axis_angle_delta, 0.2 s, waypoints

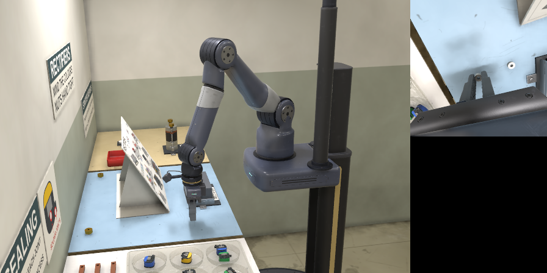R 409 197 38, 2 0 -100, 0 -100 0, 15. Base. Camera 560 1570 771, -14 -94 -31, -99 15 -2

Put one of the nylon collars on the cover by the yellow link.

position: -1.3 -3.9 2.0; rotation: -0.33 0.67 -0.66 0.1; gripper: 0.0
base: 0.0 0.0 0.0
